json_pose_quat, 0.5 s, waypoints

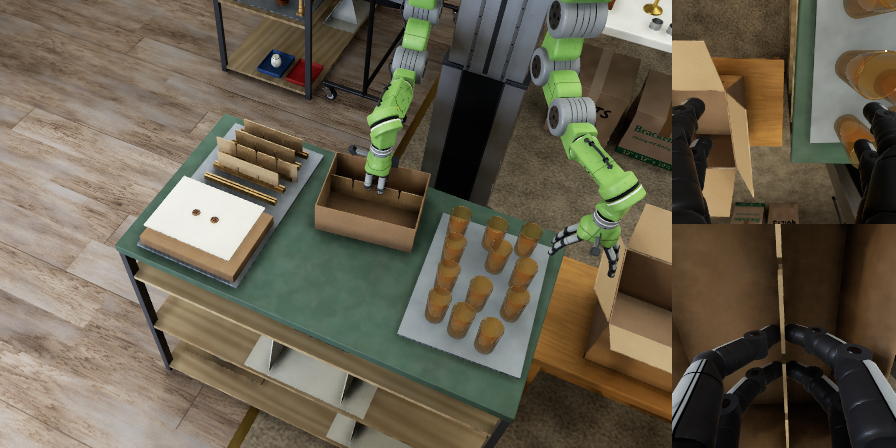R 418 -152 78, 0 0 -100, -99 -14 0, 0, tips 18 -8 146, 18 7 147, -18 7 147, -18 -8 147. L 482 425 177, 0 0 -100, 0 -100 0, 126, tips 18 74 147, 18 -74 147, -18 -74 147, -18 74 147. Base. Camera 1588 208 1482, -56 -23 -79, -42 91 3
{"right": {"position": [0.418, -0.152, 0.078], "rotation": [0.003, 0.754, -0.657, 0.000], "gripper": 0.000, "thumb": [0.018, -0.008, 0.146], "index": [0.018, 0.007, 0.147], "middle": [-0.018, 0.007, 0.147], "ring": [-0.018, -0.008, 0.147]}, "left": {"position": [0.482, 0.425, 0.177], "rotation": [0.000, -1.000, 0.001, 0.001], "gripper": 0.126, "thumb": [0.018, 0.074, 0.147], "index": [0.018, -0.074, 0.147], "middle": [-0.018, -0.074, 0.147], "ring": [-0.018, 0.074, 0.147]}, "base": [0.000, 0.000, 0.000]}

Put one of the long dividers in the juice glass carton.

{"right": {"position": [0.418, -0.153, 0.071], "rotation": [0.002, 0.754, -0.657, 0.001], "gripper": 0.005, "thumb": [0.018, -0.011, 0.146], "index": [0.018, 0.010, 0.147], "middle": [-0.018, 0.011, 0.147], "ring": [-0.018, -0.011, 0.147]}}
